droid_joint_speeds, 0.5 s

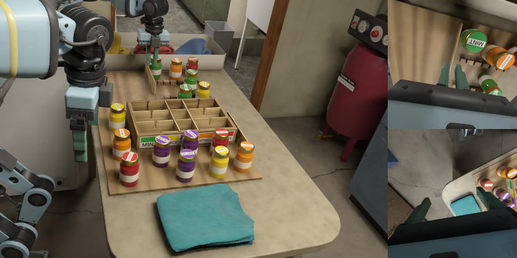R joints 17 123 31 124 124 -84 45, 379 -324 1038, 0 0 -100, 0 100 0, 110. L joints 121 73 -90 108 90 -90 -39, 468 405 876, 0 0 -100, 97 26 0, 14. Torso joints 352. Base. Camera 505 -909 1470, 10 83 -55, 99 -3 13

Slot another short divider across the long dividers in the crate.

[0.00, 0.00, 0.00, 0.00, 0.00, 0.00, 0.00, 0.00, -0.23, -0.02, -0.07, -0.03, -0.15, 0.25, 0.00, 0.87, 0.001, 0.000, 0.000, 0.000]
